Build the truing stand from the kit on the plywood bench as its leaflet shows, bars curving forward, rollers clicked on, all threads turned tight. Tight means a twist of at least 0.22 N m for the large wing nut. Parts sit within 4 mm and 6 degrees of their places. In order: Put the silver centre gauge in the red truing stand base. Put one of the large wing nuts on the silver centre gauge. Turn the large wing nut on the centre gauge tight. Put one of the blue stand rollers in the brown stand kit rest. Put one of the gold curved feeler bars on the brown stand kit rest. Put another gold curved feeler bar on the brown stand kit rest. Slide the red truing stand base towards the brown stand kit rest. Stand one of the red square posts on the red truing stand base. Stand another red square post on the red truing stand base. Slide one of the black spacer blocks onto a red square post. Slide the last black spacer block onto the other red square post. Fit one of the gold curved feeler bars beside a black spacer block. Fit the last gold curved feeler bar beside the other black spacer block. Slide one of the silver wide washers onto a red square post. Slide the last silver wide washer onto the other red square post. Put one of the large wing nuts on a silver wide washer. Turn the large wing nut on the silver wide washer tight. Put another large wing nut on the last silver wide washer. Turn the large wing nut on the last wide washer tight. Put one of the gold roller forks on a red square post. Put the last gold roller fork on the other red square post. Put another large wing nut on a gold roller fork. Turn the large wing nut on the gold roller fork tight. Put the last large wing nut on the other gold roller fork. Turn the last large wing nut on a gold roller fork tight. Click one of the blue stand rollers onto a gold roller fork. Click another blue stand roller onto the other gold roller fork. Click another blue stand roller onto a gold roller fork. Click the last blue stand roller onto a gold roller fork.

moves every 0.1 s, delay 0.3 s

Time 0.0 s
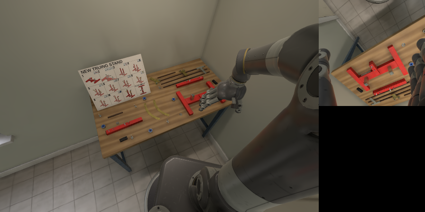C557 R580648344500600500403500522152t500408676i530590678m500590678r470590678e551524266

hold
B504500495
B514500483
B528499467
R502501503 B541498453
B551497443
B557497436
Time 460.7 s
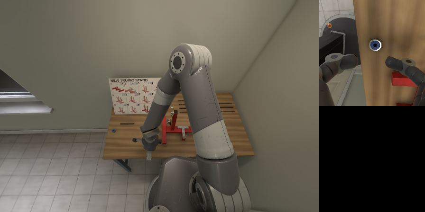C557 R488732315497600495505505600047t500464658i530623659m500534660r470624657e526571333

R500500500
hold
R500502500t500504500i500502498m500495500
R500513500
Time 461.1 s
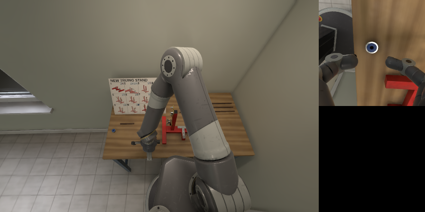C557 R487734316500600500498500600047t500464658i530623659m500534660r470624657e519572332

R499523500500501500500m500495500
R498523501t500506500m500495500
R499517501500501500500m500495500
R500511500t500505500m500495500
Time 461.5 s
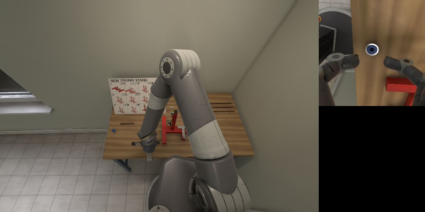C557 R487738316500600500498500600040t500467658i530622659m500530660r470624657e518575333

R500506500m500495500
R500503500t500503500m500495500
Rt500503500m500495500
Rt500504500m500495500
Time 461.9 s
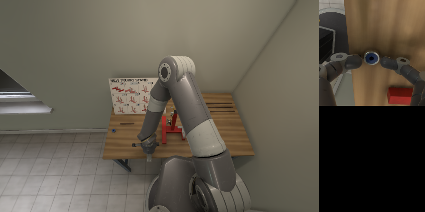C557 R486744316500600500499500600029t500472658i530622659m500524660r470624657e517583337

Rt500504499m500501500
Rt500500499m500499499
Rt500502498i500501499m500494497r500498502
Ri500498501r500496503
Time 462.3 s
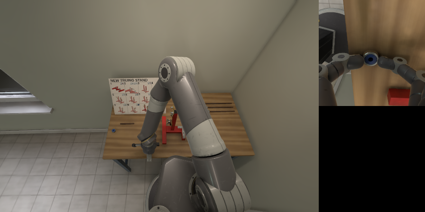C557 R486745316500600500500500600022t500475659i530622659m500520660r470624657e517584337

Rt500503498i500497503m500493497r500495505
Rt500505498i500497502m500493497r500494505
Ri500498501m500492497r500492506
Rt500506497i500497502m500491496r500492506
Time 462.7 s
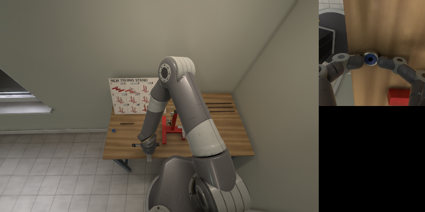C557 R487745316500600500500500600022t500474658i530619662m500519660r470621660e517584337

R500498500i500492505m500490496r500493505
R500496500t500507497i500492505r500493504
R500493500i500492505m500489495r500494504
R501488501501501498500t500508496i500492505m500488494r500494504
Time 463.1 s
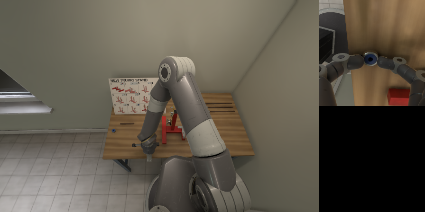C557 R487745316500600500500500600021t500474658i530615665m500519660r470613666e517584337

R504478506503503493500t500509496i500492505m500487494r500493504e485475482
R506469513506504488500i500492505m500486493e484469477
R511460522508505483500i500493503r500496502e491469477
R516454528509506478500r500495502e492472478
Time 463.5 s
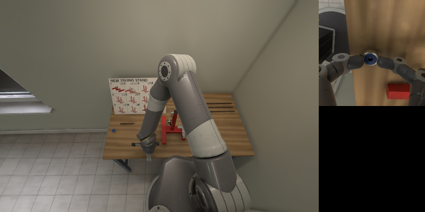C557 R487740316503600501501499600021t500474659i530605671m500519660r470606671e517581335

R518451530509507474500e486479478
R517450529508507471500i500498501r500495502e477489479
R515451527508507468500e469499481
R515452526508507466500
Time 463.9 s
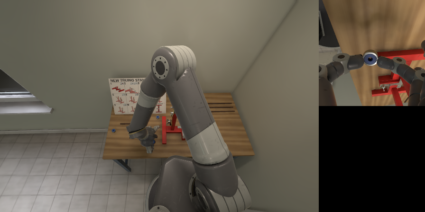C557 R493722327529595512507485599021t500474659i530597675m500519660r470599674e512567326

R515453527507508465500
R514453527507508465500
R514452527507509465500
R515452528508510465500
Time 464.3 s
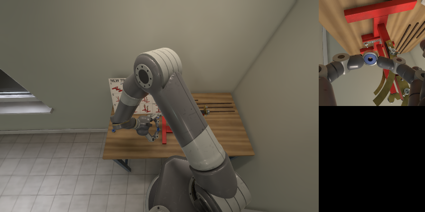C557 R501700339570570516507471595021t500474659i530595676m500519660r470595676e502565318

R515457527508510469500
R514464524507509474500
R515475517507507480500
R515486510506505486500
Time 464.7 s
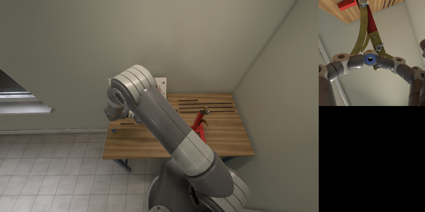C557 R509679351596528508504459591021t500474659i530595676m500518660r470595676e485575312

R510494505503502491500
R505498503
R501500500501500498500
hold
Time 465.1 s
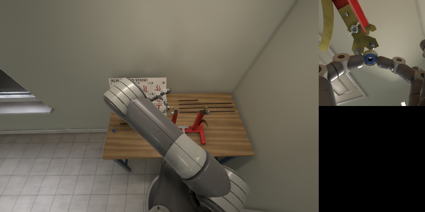C557 R515669357600503499502451587021t500474659i530595676m500518660r470595676e477585310

hold
hold
R501503503500501500500
R502507505
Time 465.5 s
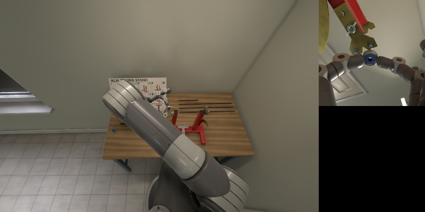C557 R515669357600500499501450587021t500474659i530595676m500518660r470595676e476587310

R502508505500502501500
R501507504
R501504502
R502502501
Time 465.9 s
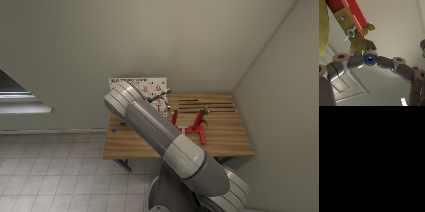C557 R516671359600500498502450586021t500474659i530595676m500518660r470595676e476589311

R503500500
R504500500
R506500500e505498505
R507500500
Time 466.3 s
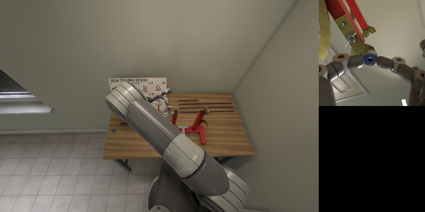C557 R516672360600501497503450586021t500474659i530595676m500518660r470595676e477591312

R507499500
R506499500
hold
Rt500510494m500487494
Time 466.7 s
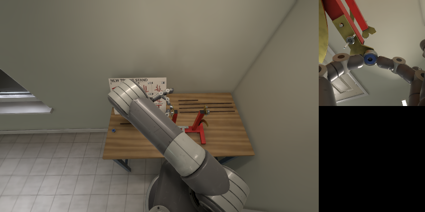C557 R519672360600501497504450586021t500474659i530595676m500518660r470595676e478590314

hold
hold
R504500499t500514492i500501500m500481490r500501500
R506500500t500516491m500478487
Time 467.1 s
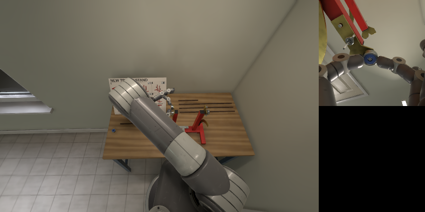C557 R520672360600501497504450586021t500474659i530595676m500518660r470595676e479589314

R507500500t500517491m500476487r500499500
R508500500i500499500
R510500500
R511500500
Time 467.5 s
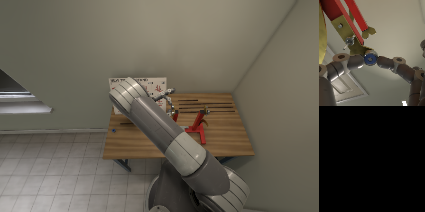C557 R521672360600501497503450586021t500474659i530596676m500519660r470596676e480589314

R512500500
R512500501
hold
hold
